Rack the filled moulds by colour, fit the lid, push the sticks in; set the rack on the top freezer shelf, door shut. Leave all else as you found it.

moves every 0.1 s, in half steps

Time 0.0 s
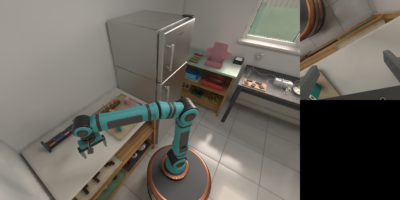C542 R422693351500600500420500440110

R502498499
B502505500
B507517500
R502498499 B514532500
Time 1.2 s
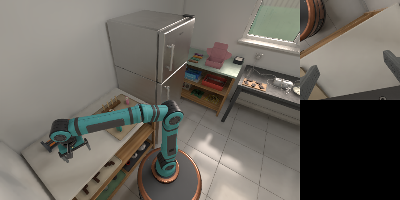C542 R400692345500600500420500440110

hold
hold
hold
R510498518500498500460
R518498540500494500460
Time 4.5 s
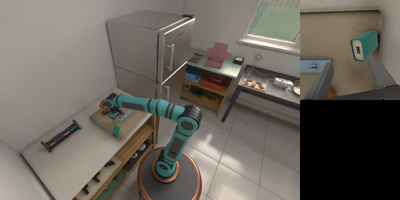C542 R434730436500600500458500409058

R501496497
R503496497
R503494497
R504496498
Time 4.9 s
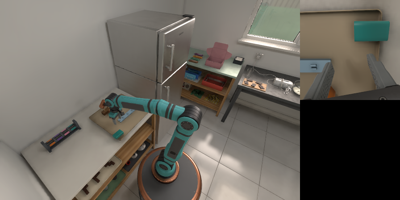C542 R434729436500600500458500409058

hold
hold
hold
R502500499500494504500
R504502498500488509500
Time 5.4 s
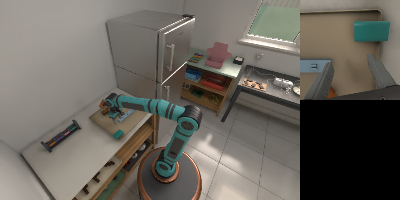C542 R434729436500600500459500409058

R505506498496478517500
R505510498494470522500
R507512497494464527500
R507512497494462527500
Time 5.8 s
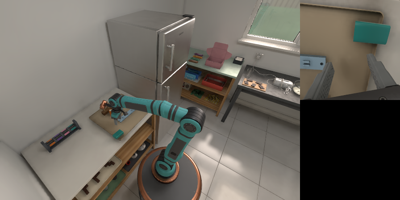C542 R435731436489599496473493404058

R507512497495462528500
R507512497492462527500
R507512495493462529500
R507512495492462527500
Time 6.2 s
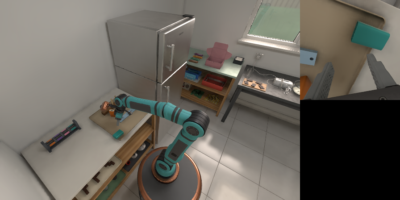C542 R436733435476596488497487401058

R508512494492462527500
R508510494492462527500
R508510494493462529500
R508510494493462529500
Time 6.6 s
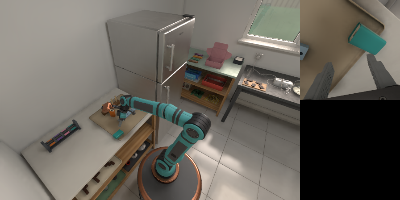C542 R437735434464591478521485403058

R510512493492462527500
R511510495492462527500
R511510495492462527500
R510510493492462527500
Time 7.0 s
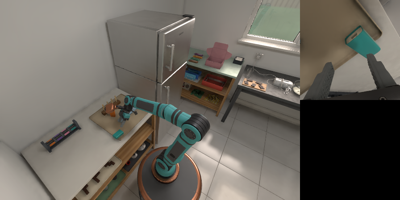C542 R439738434456583465544486411058

R510510493492460527500
R512512493492460527500
R513510494492460527500
R514510492492462527500
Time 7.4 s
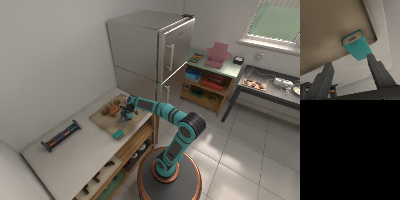C542 R440740433453574452564491424058

R513508494493464525500
R512508493494468522500
R509506496495474518500
R507504495497482512500
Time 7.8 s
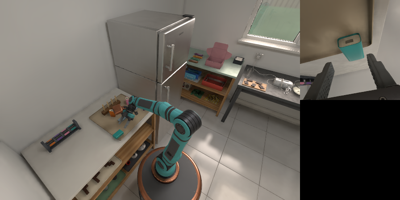C542 R442741432454566440578499438058

R505502498
R504500498499496503500
hold
hold
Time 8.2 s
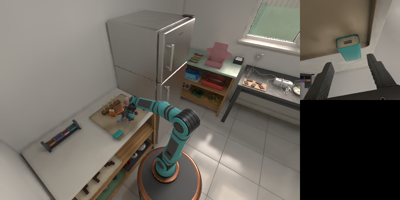C542 R443742432455564438581501441058

hold
R495512489
R487524480
R479540468
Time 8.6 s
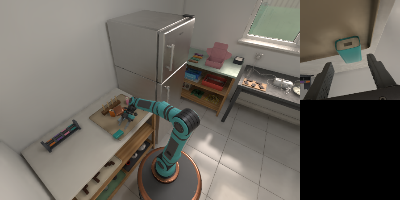C542 R441744430455564438581500441058

R474546461499498498500
R473544459
R475538463
R480528469
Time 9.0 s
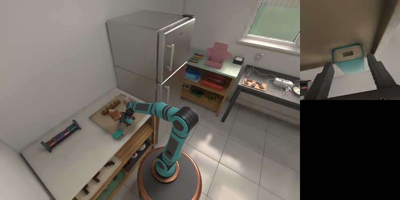C542 R437751424456564437582499442058

R485522476
R493514484
hold
hold
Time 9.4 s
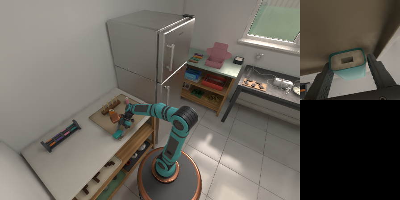C542 R435754421456564437582499442058

R502496499501502502486
hold
R500498500
R500498500500500500500
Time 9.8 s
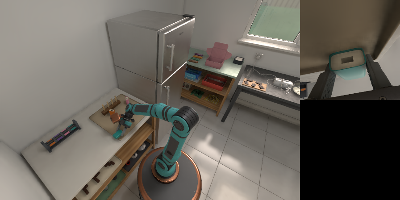C542 R435754421455564438581500442049

hold
R502498499500500500494
hold
hold
R502482499
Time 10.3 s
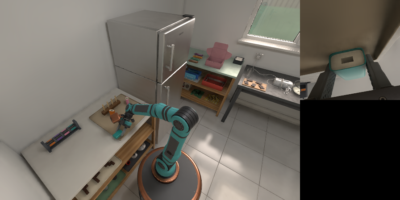C542 R435754421455564438581500442049

R502466499502498499500
R502440499512494501500
R502424499522486501500
R501422497534482503500
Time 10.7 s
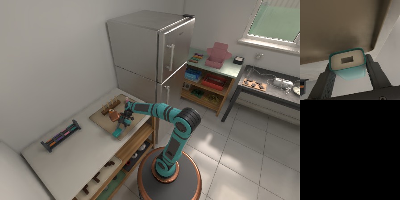C542 R435747421457567440583503444049

R498432496539478505500
R493452494541476504500
R492470491543476503500
R488486488543476503500
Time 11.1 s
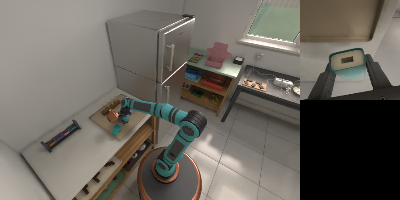C542 R434738421463579451589516458049

R486494484544478505500
R486498484544476505500
R486502484544476505500
R486502484543476503500
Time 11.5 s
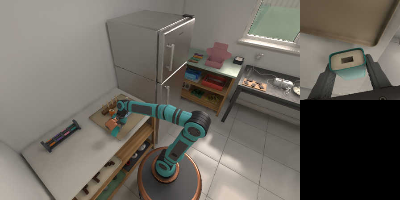C542 R432738418467589468593526476049

R485502485543478503500
R485500485543478503500
R485500485544476505500
R485500485544476505500
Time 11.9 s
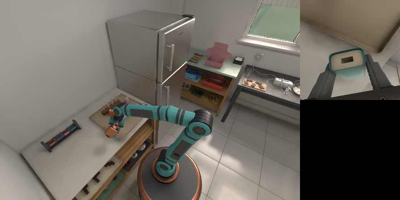C542 R429738416468594487595531496049

R485500485544476505500
R482498484543476503500
R482498484543476503500
R482498484543476503500
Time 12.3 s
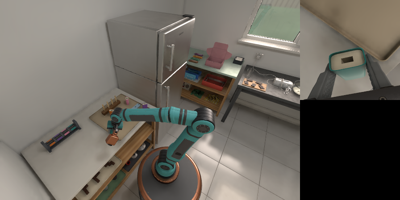C542 R426739414467594506593532517049

R482498484543476503500
R482496484543476503500
R482496484543476503500
R482496484544476505500
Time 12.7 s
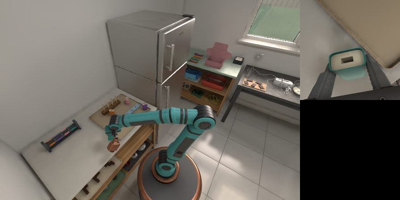C542 R423739411463590525589526537049

R484496483544476505500
R481494482544476505500
R481494482543476503500
R480496480543478503500
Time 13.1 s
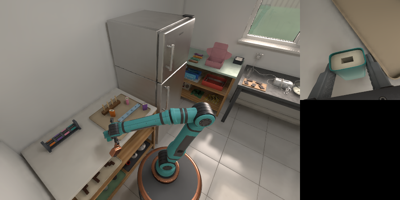C542 R420738409457580541582517554049

R481496482543478503500
R483504481539478505500
R485514485534480503500
R490526487525486502500
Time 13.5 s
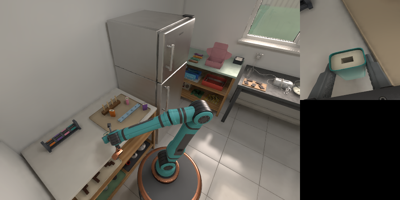C542 R417739406450569552574504567049

R494534492515492500500
R500536496
R501532497
R502520499
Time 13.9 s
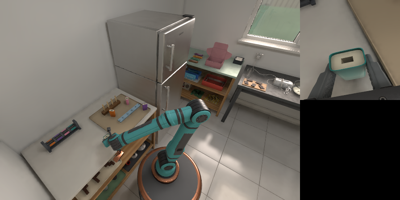C542 R416745405448565555572499569049

R502510499
hold
hold
R502500499500500500518
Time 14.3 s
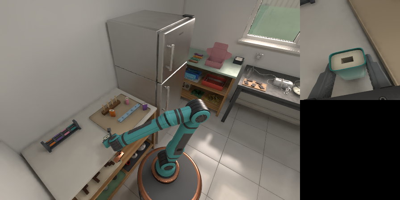C542 R416746405447565555572499570049

hold
hold
hold
R504494498
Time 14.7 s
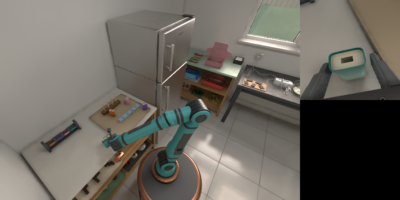C542 R416747405447565555572499570067

R508482492
R512464488
R516444482
R520428480
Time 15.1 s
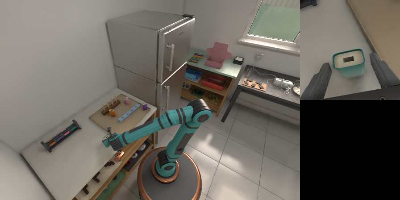C542 R417741403448565555572499570067

R518408481498504501500
R514396487494512501490
R508412494487522499500
R506440499480532500500
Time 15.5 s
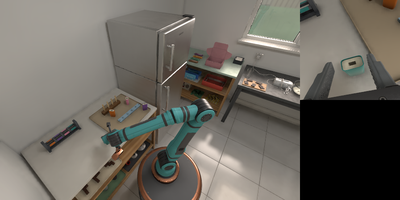C542 R420726402452568556577502564057

R503472503476538500500
R502490504476540500500
R500498504475542498500
R500502504475542498500
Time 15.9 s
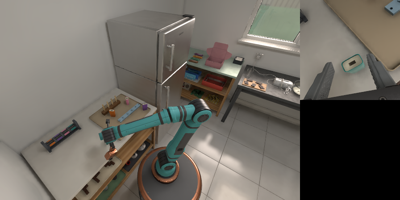C542 R420724402465576555589510544057

R500502504473542499500
R500504504474540500500
R500504504474540500500
R502502504476540500500
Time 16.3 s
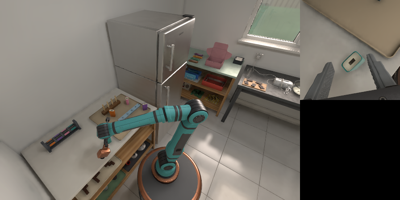C542 R419725403477584549597515520057

R501502502475542498500
R499502503475542498500
R499502503473542499500
R499504503473540499500
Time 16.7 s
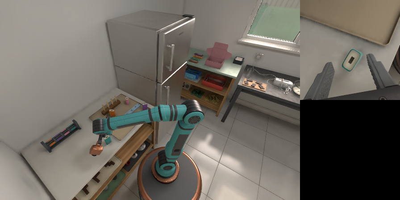C542 R419725404489591540599514494057

R500502500474540500500
R500502500475540498500
R498500501476540500500
R498500501473540499500
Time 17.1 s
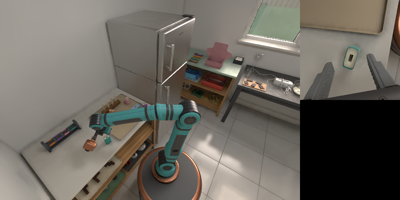C542 R418726404498596528594511469057

R498500501474542500500
R498500501473542499500
R496504500476542500500
R496504500475540502500
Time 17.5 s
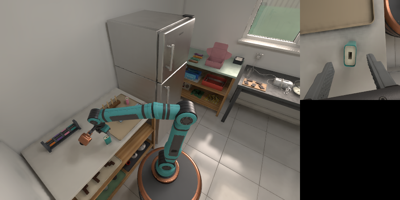C542 R417727404503599513584504446057

R496506500478538505500
R497510499481536506500
R497510499485528506500
R497510499490520507500
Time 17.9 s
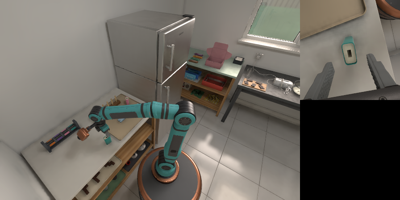C542 R417729404501600501572500431057

R500504500
hold
R504498498500502500500
hold
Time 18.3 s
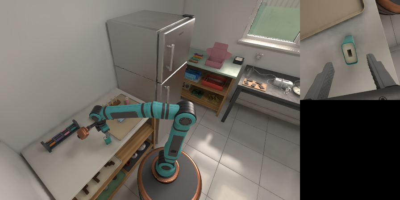C542 R416729404500600500570500428057

R502498499
hold
R503508501
R503528501
R503550501500502500500
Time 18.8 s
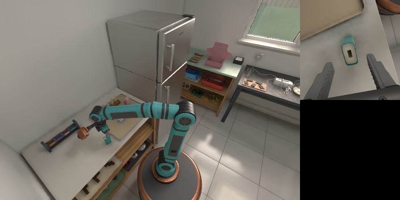C542 R416731404500600500569500428057

R503570501
R502572499
R502564499
R502542499
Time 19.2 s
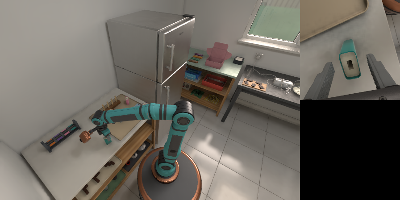C542 R416742404500600500569500427057

hold
hold
hold
R502498499500500500467
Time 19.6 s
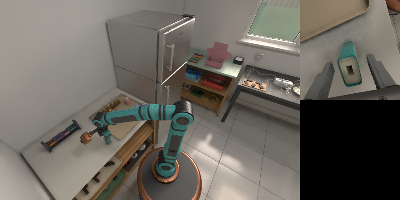C542 R416745404500600500569500427057

hold
hold
hold
hold
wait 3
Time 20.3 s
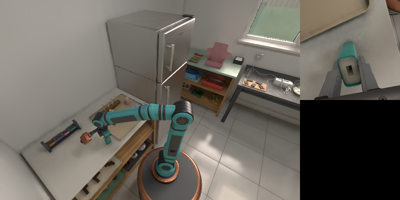C542 R416745404500600500569500427027

R504482500
R503462501
R502430499
R495408502
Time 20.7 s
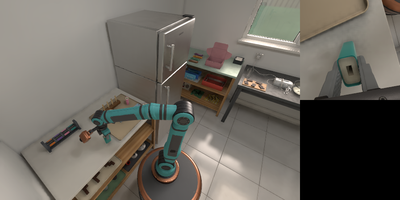C542 R416739404500600500569500427027

R466408513500498500500
R432422525500496500500
R401448537500494500500
R383468543500492500500
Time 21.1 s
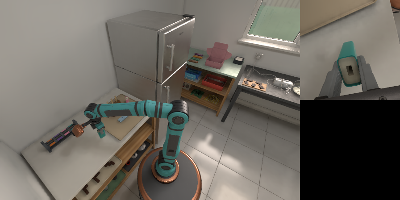C542 R405727408500600500570500429027

R376478546500492500500
R374482547500492500500
R374484547501492502500
R377484548501492502500
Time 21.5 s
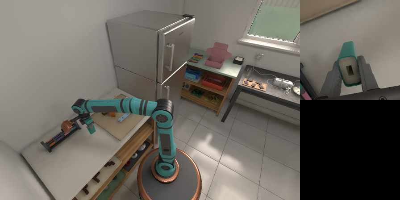C542 R384724416500600500574499432027

R375484548501492502500
R375484548500492500500
R374484547500490500500
R376484546500490500500
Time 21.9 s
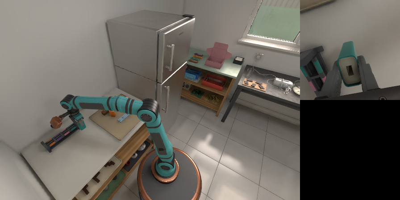C542 R362722424501600500577499436027

R376482546501492502500
R377482548501492502500
R382484545501492502500
R393486540501492502500
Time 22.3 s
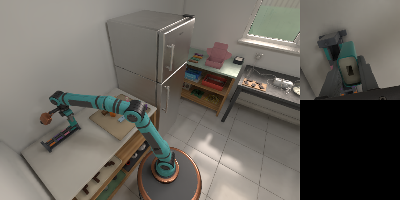C542 R342719432500600500580500440027

R420488531
R443490520501496502500
R472492510
hold
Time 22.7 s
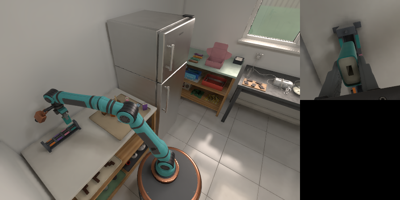C542 R332718435500600500581500442027

hold
hold
R504518500
R504538500500502500500
R504562500
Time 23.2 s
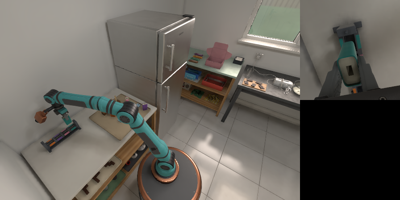C542 R332721435500600500581500442027

R504574498
R504572498
R504564498500500500500
R504556498
